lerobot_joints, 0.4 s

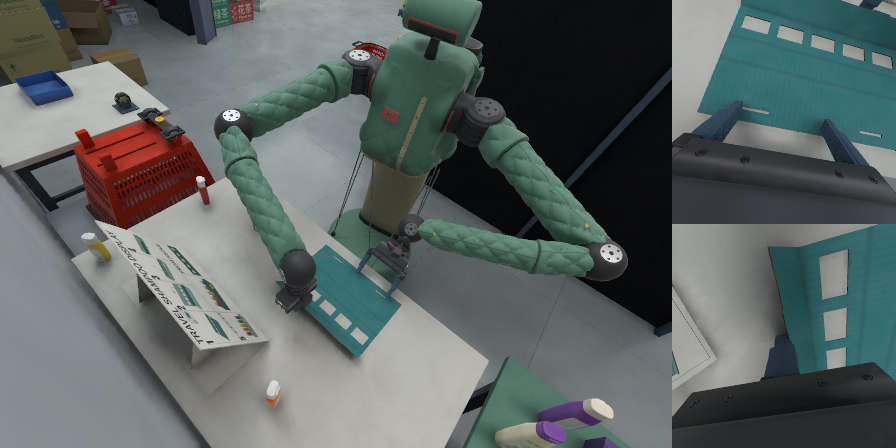R joints 85 18 -94 81 -94 83 -17, 854 58 25, 0 0 -100, -99 16 0, 0. L joints 75 61 -98 137 26 -69 80, 640 206 17, 67 -11 -73, -16 -99 0, 110. Torso joints 595. Base. Camera 1187 278 891, -59 -26 -76, -53 84 12
{"right_j1.pos": 85.2, "right_j2.pos": 17.9, "right_j3.pos": -94.2, "right_j4.pos": 81.4, "right_j5.pos": -94.0, "right_j6.pos": 83.3, "right_j7.pos": -16.9, "right_grip.pos": 0, "left_j1.pos": 75.5, "left_j2.pos": 61.1, "left_j3.pos": -98.3, "left_j4.pos": 136.6, "left_j5.pos": 26.4, "left_j6.pos": -68.8, "left_j7.pos": 80.3, "left_grip.pos": 100, "t1.pos": 595.0, "forward.pos": 0.0, "left.pos": 0.0, "turn_left.pos": 0.0}

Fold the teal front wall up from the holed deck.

{"right_j1.pos": 85.2, "right_j2.pos": 18.4, "right_j3.pos": -94.2, "right_j4.pos": 83.3, "right_j5.pos": -94.1, "right_j6.pos": 83.4, "right_j7.pos": -15.5, "right_grip.pos": 0, "left_j1.pos": 75.2, "left_j2.pos": 60.8, "left_j3.pos": -98.5, "left_j4.pos": 136.0, "left_j5.pos": 26.9, "left_j6.pos": -68.6, "left_j7.pos": 80.1, "left_grip.pos": 100, "t1.pos": 593.9, "forward.pos": -0.1, "left.pos": 0.0, "turn_left.pos": 0.0}
